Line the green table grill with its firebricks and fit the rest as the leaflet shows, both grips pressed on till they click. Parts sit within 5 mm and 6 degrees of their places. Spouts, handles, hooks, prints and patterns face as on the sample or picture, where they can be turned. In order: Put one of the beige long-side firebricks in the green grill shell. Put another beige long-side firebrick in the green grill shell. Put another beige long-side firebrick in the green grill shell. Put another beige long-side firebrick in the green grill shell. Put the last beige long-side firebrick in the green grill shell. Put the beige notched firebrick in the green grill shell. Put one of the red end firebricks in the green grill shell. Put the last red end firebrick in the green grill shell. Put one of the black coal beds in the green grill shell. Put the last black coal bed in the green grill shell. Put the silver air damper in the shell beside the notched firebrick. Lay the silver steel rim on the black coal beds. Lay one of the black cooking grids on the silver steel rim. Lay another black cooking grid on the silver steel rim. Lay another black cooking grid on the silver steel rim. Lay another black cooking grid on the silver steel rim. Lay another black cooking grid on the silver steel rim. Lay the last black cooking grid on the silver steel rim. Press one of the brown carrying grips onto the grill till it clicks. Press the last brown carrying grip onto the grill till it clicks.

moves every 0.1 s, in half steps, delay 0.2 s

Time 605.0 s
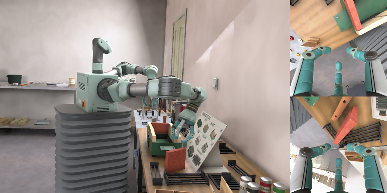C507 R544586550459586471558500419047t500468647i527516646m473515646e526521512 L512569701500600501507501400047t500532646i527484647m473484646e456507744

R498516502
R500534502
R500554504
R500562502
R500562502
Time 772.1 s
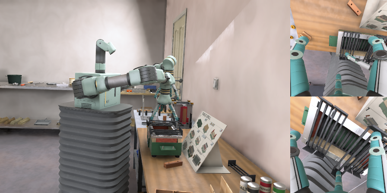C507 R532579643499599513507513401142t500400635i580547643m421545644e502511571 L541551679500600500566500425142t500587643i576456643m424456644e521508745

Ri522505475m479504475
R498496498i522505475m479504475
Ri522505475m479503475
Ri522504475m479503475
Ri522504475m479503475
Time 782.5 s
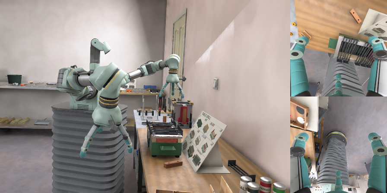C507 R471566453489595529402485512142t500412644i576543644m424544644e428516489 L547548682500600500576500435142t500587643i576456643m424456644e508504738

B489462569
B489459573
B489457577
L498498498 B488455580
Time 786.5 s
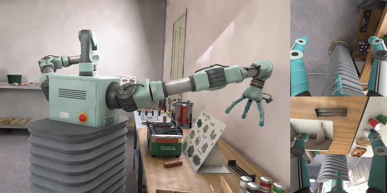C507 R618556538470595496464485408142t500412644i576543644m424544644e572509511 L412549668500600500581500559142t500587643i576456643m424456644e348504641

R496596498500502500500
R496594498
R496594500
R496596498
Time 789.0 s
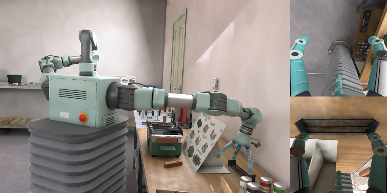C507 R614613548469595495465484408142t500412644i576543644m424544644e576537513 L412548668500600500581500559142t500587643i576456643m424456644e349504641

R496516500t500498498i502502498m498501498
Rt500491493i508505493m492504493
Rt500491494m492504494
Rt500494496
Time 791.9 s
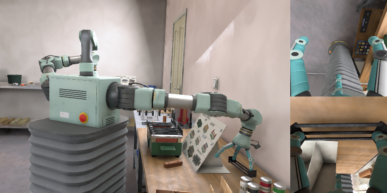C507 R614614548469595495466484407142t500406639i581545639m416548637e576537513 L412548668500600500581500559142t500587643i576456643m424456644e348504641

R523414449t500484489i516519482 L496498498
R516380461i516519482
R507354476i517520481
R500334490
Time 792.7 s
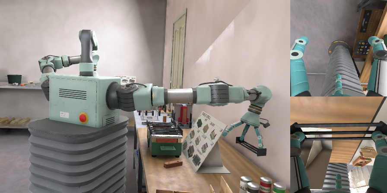C507 R619581540469595496466485407142t500407639i581545641m416548637e575525507 L412548668500600500581500559142t500587643i576456643m424456644e348505641

R455348570498474500500i519522473
R441370595498466500500i520523471
R430390614498458500500t500481487i519522471
R422414628500452500500i516521473
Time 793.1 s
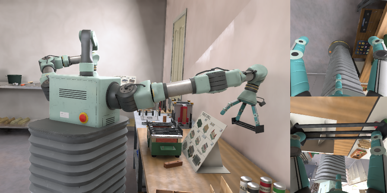C507 R614557547469595493475485404142t500408639i582545642m416548637e573512513 L412548668500600500581500559142t500587643i576456643m424456644e348505641

R417430634500450500500i513520475
R411444639500448500500t500480487i511519477
R407452639500446500500i509518478
R401456637500446500500i510518478
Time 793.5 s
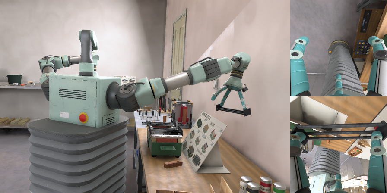C507 R603544567472595485499484401142t500408639i581546642m416548637e569501526 L412549668500600500581500559142t500587643i576456643m424456644e348505641

R394460633500444500500t500481487i512518477
R386466628500444500500i513518476
R380470624502444500500t500482487i513518476
R372476616502444500500i513518476
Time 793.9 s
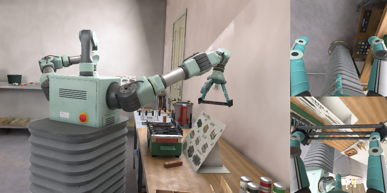C507 R589538588477595477528483406142t500406639i579546644m416548637e563494543 L412549668500600500581500559142t500587643i576456643m424456644e348504641

R367480611502444500500i513518476
R361486603500442500500i513518476
R357492597500442500500t500483487i513518476
R354508593500444502500i513518476e434504587
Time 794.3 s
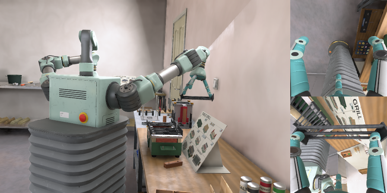C507 R570535607485595471556484419142t500406639i579546644m416548637e554490557 L412549668500600500581500559142t500587643i576456643m424456644e348504641

R358524587500446502500t500483488i513517476e440518585
R368554581500450502500i513517476
R383582570502454502500i513517476
R407614555502464502500i513516476
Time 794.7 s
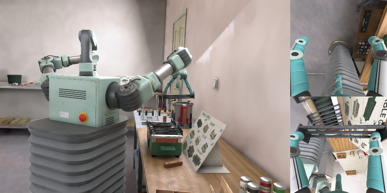C507 R548537622494594467578483439142t500405638i579547643m416548637e544489569 L412549668500600500581500559142t500587643i576456643m424456644e348504641

R432636537502474502500t500484490i513516477
R459648520502484500500i513516477
R478648509i513516477
R494628500t500499500i507505486
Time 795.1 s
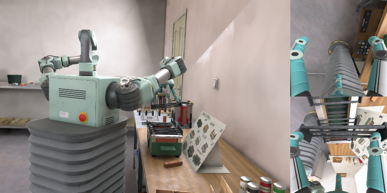C507 R534554631500594466588484456142t500404637i580548643m416548637e541498579 L412549668500600500581500559142t500587643i576456643m424456644e348504641

R498602498t500510507i500493500e518582509
R500564496t500512508i497490504e510556507
Ri496490505
Ri496493504
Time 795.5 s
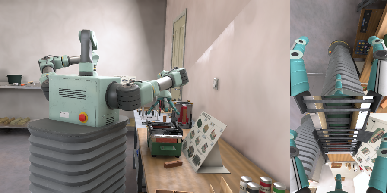C507 R532572632502594467589483458142t500395632i591560631m416548637e545512582 L412549668500600500581500559142t500587643i576456643m424456644e348504641

hold
hold
hold
hold
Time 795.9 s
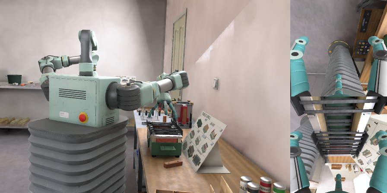C507 R532577632501594467589484457142t500403637i585549637m416548637e546516582 L412549668500600500581500559142t500587643i576456643m424456644e348504641

hold
R502498496
R504500494
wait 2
R502498496
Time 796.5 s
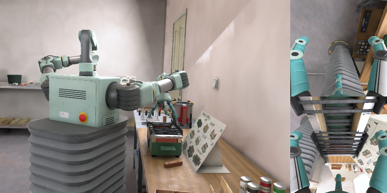C507 R532577632501594467589484457142t500403637i584549637m416548637e546516582 L412549668500600500581500559142t500587643i576456643m424456644e348504641

hold
hold
R499486476510500502500 L506506508498492496500
R496474454522502501500 L511516521494484494500
R492458422536502502500 L520530539489470489500
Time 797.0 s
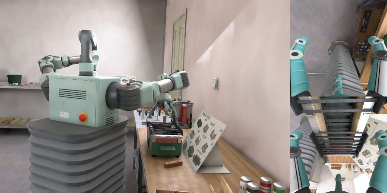C507 R533577631501594467589484457142t500403637i584549637m416548637e546516581 L412549668500600500581500559142t500587643i576456643m424456644e348504641

R489446402546504502500 L527540551487462487500
R489444400546504504500 L531548561485454483500
R488450411540504502500 L531554567485450481500
R491466438528502503500 L527548561487454483500
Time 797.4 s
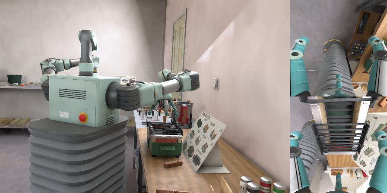C507 R532571621501599485589492454142t500403637i584549637m416548637e558516568 L415553674506600495571499571142t500587643i576456643m424456644e350508643

R492480464 L521542551489464487500
L514526533494476490500
hold
hold
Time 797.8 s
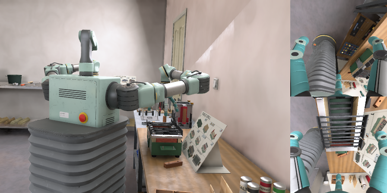C507 R530566612500600500588500453142t500403637i584549637m416548637e566517553 L419561683516598490552500585142t500587643i576456643m424456644e354515646

hold
L500498496500500500500
hold
hold
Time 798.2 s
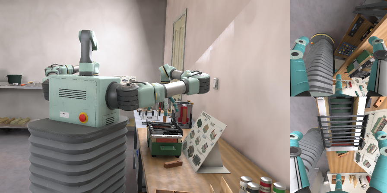C507 R530566612499600500588501453142t500403637i584549637m416548637e567517552 L420562685519598490549500587142t500587643i576456643m424456644e355517647

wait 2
R500498498 L500496496
L502496494
R498498500
hold
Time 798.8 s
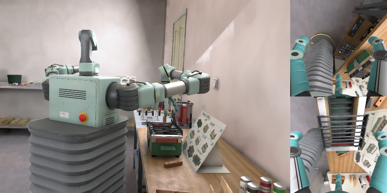C507 R530566612499600500588501453142t500403637i584549637m416548637e567517552 L420562685518598490549500587142t500587643i576456643m424456644e355517647

L500496496
R500498498
hold
hold
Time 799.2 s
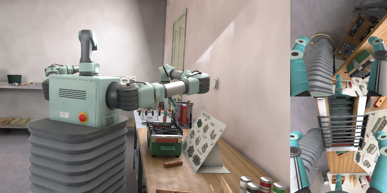C507 R530566612499600500588501453142t500403637i584549637m416548637e567517553 L420562685518598490549500587142t500587643i576456643m424456644e355517647

B500500499
B501502493
B503505484
B505508474
B507510465
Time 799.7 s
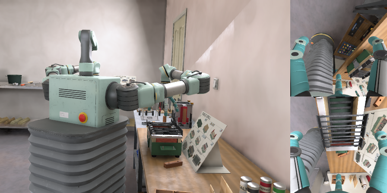C507 R531566611499600500587501452142t500403637i584549637m416548637e567517552 L422562685518598490550500586142t500587643i576456643m424456644e356517648

B508512456
B510515448
B511517441
B513519434
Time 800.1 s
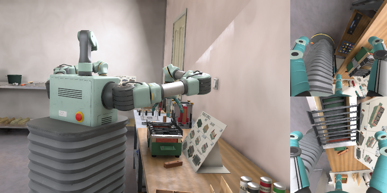C507 R536566605499600500582501442142t500403637i584549637m416548637e566517543 L436562690517598488559500580142t500587643i576456643m424456644e365517658

B514520428
B515522423
B516522419
B517523416
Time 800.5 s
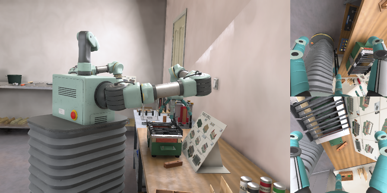C507 R544566592500600500569501428142t500403637i584549637m416548637e561517526 L462562694514598484574500567142t500587643i576456643m424456644e385517676

B517523415
B517524415
B517524416
B516523417
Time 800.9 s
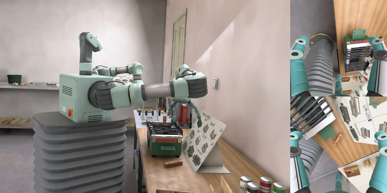C507 R551566573500600501549501413142t500403637i584549637m416548637e551517505 L496562692510598481588500548142t500587643i576456643m424456644e416517694

B515522420
B515521424
B514520429
B513518436
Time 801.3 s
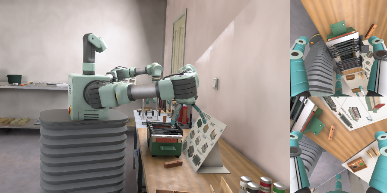C507 R552566554500600501528501404142t500403637i584549637m416548637e536517488 L526562683505598480597500526142t500587643i576456643m424456644e450517703

B511516443
B509514450
B507512458
B506510467
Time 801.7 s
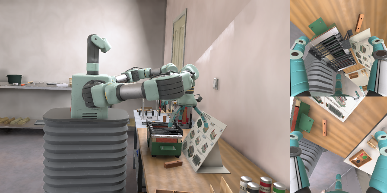C507 R550566540500600501510501400142t500403637i584549637m416548637e522517477 L549562671502598479600500508142t500587643i576456643m424456644e478517704

B505507477
B503504487
hold
hold
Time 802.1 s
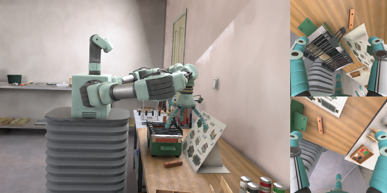C507 R548566533500600501502501400142t500403637i584549637m416548637e514517472 L557562664500598479600500499142t500587643i576456643m424456644e493517703

hold
Lt500493503i495503503m508505502
Lt500488503i491506503m512507502
L500500500t500489503i491506503m510506502
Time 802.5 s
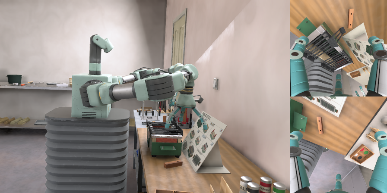C507 R548566533500600501501501400142t500403637i584549637m416548637e513517472 L558562664500598479600500499142t500587643i576456643m424456644e494517703

Lt500494501i491505501m510506501
Li489506500m511507500
L496498498t500498500i489506500m511506500
Lt500491500i490506500m510506500
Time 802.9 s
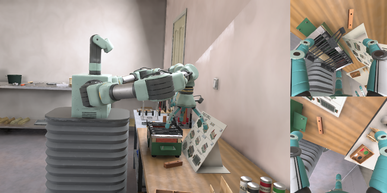C507 R548566533500600501501501400142t500403637i584549637m416548637e513517472 L559562664500598479600500499134t500575647i566462647m437463646e494517703

Lt500490500i489506500m511506500
Lt500490500i489506500m511506500
Lt500492500i489506500m511506500
Lt500492500i489506500m510506500
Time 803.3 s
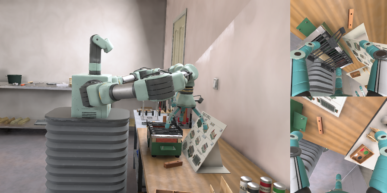C507 R548566533500600501501501400142t500403637i584549637m416548637e513517472 L558562664500598479600500499104t500566647i551471646m452472646e494517703

Lt500491500i491506500m504503500
Lt500490500i496503500m504502500
Lt500490500i497502500m502501500
Lt500490500i498501500
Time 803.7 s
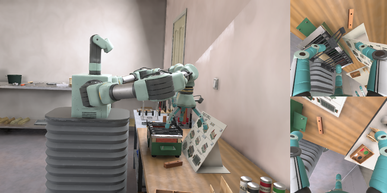C507 R548566533500600501501501400142t500403637i584549637m416548637e513517472 L558562664500598479600500499080t500555647i539478646m462478646e494517703

Lt500499500i496502500m504502500
Lt500492498i486508497m513508497
Lt500499500i499500500m501501500
Lt500496500i503498500m496498500
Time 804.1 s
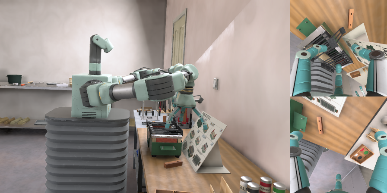C507 R548566533500600501501501400142t500403637i584549637m416548637e513517472 L558562664500598479600500499070t500546647i536480646m465480646e494517703

L498500498i507496501m493496501
L498504498
L498506498
L496508498
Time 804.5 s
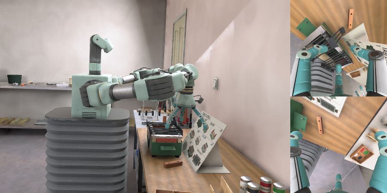C507 R548566533500600501501501400142t500403637i584549637m416548637e513517472 L558563664500598479600500499067t500542646i536479646m464480646e494517703

L496510500
L496514500
L496516500
L496516498
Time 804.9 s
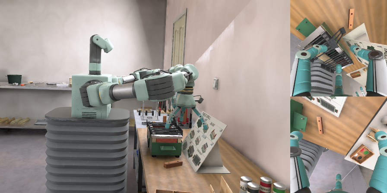C507 R548566533500600501501501400142t500403637i584549637m416548637e513517472 L558564664500598479600500499068t500542646i536479646m464479646e494518703

L496518498
L496518498
L496520498
L498520498500502500500
